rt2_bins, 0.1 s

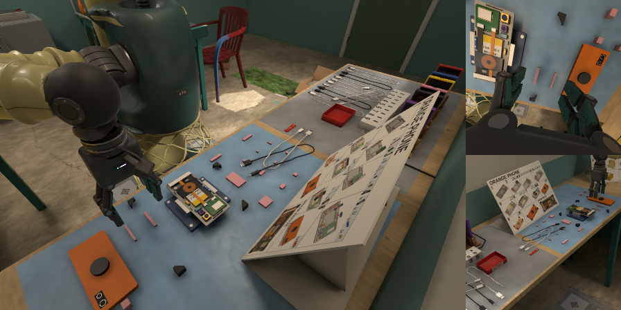R 602 -392 100, 0 -1 -100, -1 -100 1, 73. Base. Camera 947 -449 480, -53 52 -67, 70 71 -1

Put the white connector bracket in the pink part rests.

0 125 145 127 128 128 128 90 128 128 128
